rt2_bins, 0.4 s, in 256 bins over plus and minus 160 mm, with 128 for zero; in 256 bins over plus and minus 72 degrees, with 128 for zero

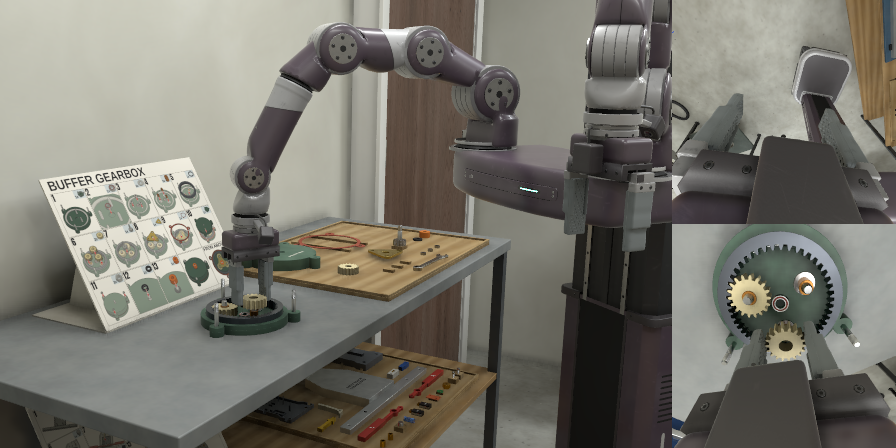R 518 -248 58, 0 0 -100, -99 -16 0, 47. L 249 341 274, 0 0 -100, 0 -100 0, 94. Base. Camera 973 1089 483, -41 -89 -20, -91 42 1

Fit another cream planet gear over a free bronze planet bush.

0 128 130 120 128 128 128 154 128 128 128 128 128 128 0 128 128 128
